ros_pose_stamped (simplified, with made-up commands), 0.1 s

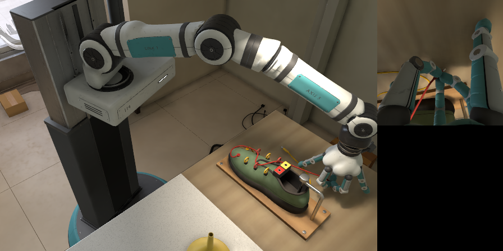R 771 134 28, 0 -3 -100, 5 -100 3, 1, tips 0 -8 133, 95 -31 143, 5 4 130, -7 9 134, -97 -31 142. Base. Camera 730 -590 825, -39 61 -69, 84 54 0
pose: {position: {x: 0.7711, y: 0.1340, z: 0.0282}, orientation: {x: 1.000, y: 0.024, z: -0.001, w: 0.017}}
gripper: {position: 0.0013}
thumb: {thumb_x: 0.0000, thumb_y: -0.0085, thumb_z: 0.1334}
index: {index_x: 0.0946, index_y: -0.0306, index_z: 0.1434}
middle: {middle_x: 0.0048, middle_y: 0.0041, middle_z: 0.1301}
ring: {ring_x: -0.0068, ring_y: 0.0088, ring_z: 0.1338}
little: {little_x: -0.0974, little_y: -0.0314, little_z: 0.1417}
base: {forward: 0.0000, left: 0.0000, turn_left: 0.000}

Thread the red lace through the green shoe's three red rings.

pose: {position: {x: 0.7840, y: 0.1341, z: 0.0288}, orientation: {x: 0.998, y: 0.059, z: 0.002, w: 0.005}}
gripper: {position: 0.0004}
thumb: {thumb_x: 0.0000, thumb_y: -0.0024, thumb_z: 0.1283}
index: {index_x: 0.0999, index_y: -0.0326, index_z: 0.1393}
middle: {middle_x: 0.0021, middle_y: 0.0035, middle_z: 0.1295}
ring: {ring_x: -0.0018, ring_y: 0.0037, ring_z: 0.1286}
little: {little_x: -0.0994, little_y: -0.0320, little_z: 0.1402}
base: {forward: 0.0002, left: 0.0000, turn_left: 0.000}
